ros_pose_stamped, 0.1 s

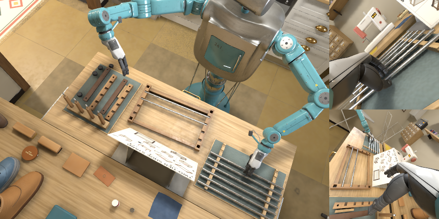R 571 -351 352, 0 0 -100, 42 91 0, 96, tips 15 -12 123, 21 106 124, 4 106 125. L 558 417 37, 28 3 -96, -95 -11 -28, 19, tips 15 -30 124, 21 -64 125, 4 -64 125. Base. Camera 1041 148 1271, -38 -20 -90, -55 83 5
right_pose: {position: {x: 0.5713, y: -0.3506, z: 0.3523}, orientation: {x: 0.215, y: 0.977, z: 0.001, w: 0.002}}
right_gripper: {position: 0.0960}
right_thumb: {thumb_x: 0.0151, thumb_y: -0.0120, thumb_z: 0.1231}
right_index: {index_x: 0.0212, index_y: 0.1056, index_z: 0.1242}
right_middle: {middle_x: 0.0041, middle_y: 0.1063, middle_z: 0.1253}
left_pose: {position: {x: 0.5581, y: 0.4173, z: 0.0372}, orientation: {x: -0.738, y: 0.660, z: -0.094, w: 0.104}}
left_gripper: {position: 0.0191}
left_thumb: {thumb_x: 0.0148, thumb_y: -0.0301, thumb_z: 0.1239}
left_index: {index_x: 0.0210, index_y: -0.0640, index_z: 0.1253}
left_middle: {middle_x: 0.0043, middle_y: -0.0643, middle_z: 0.1249}
base: {forward: 0.0000, left: 0.0000, turn_left: 0.000}

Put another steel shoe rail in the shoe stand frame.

right_pose: {position: {x: 0.5709, y: -0.3506, z: 0.3523}, orientation: {x: 0.215, y: 0.977, z: 0.001, w: 0.002}}
right_thumb: {thumb_x: 0.0150, thumb_y: -0.0120, thumb_z: 0.1231}
left_pose: {position: {x: 0.5604, y: 0.4178, z: 0.0311}, orientation: {x: -0.738, y: 0.660, z: -0.095, w: 0.105}}
left_gripper: {position: 0.0109}
left_thumb: {thumb_x: 0.0148, thumb_y: -0.0341, thumb_z: 0.1239}
left_index: {index_x: 0.0210, index_y: -0.0588, index_z: 0.1253}
left_middle: {middle_x: 0.0043, middle_y: -0.0602, middle_z: 0.1249}
base: {forward: -0.0001, left: 0.0000, turn_left: 0.000}
